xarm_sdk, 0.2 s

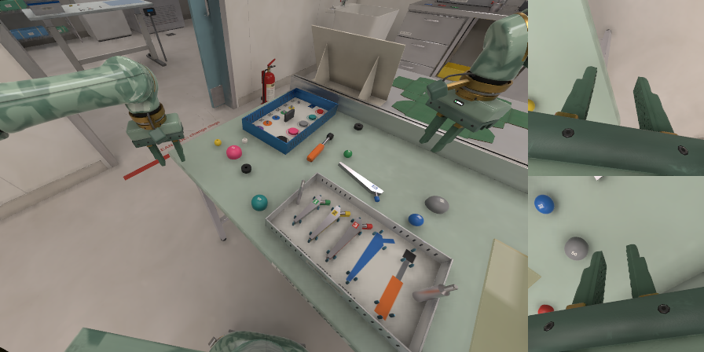R 603 -339 162, 0 -1 -100, 90 44 -1, 24. L 529 319 86, 0 -1 -100, -46 89 -1, 42. Base. Camera 192 11 457, 64 9 -76, 14 -99 0
right.set_servo_cartesian([602.6, -339.2, 161.6, -179.7, 0.7, 116.4])
right.set_gripper_position(185)
left.set_servo_cartesian([529.2, 319.4, 86.1, -179.7, -0.1, -152.9])
left.set_gripper_position(325)
base.move(0.0, 0.0, 0.0)

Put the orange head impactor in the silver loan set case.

right.set_servo_cartesian([602.9, -339.3, 161.3, -179.7, 0.7, 116.4])
left.set_servo_cartesian([529.4, 319.3, 86.0, -179.7, 0.0, -152.9])
base.move(6.9, 27.7, -6.9)
